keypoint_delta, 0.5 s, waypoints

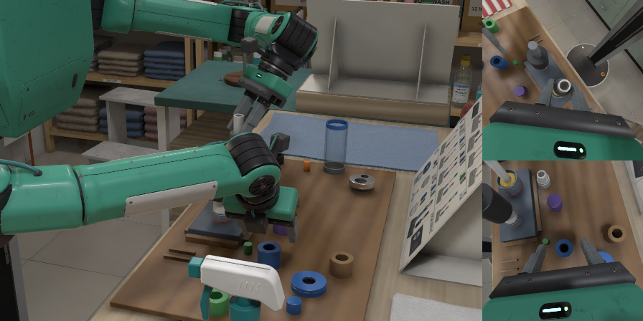R 52 539 977, 17 82 55, 95 0 -30, 70. L 0 438 1205, -50 82 -28, -49 0 87, 34. Base. Camera 619, 0 39 92, 100 -1 0

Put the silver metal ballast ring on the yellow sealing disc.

R500500500 L500586500517500470484500529 B499500500
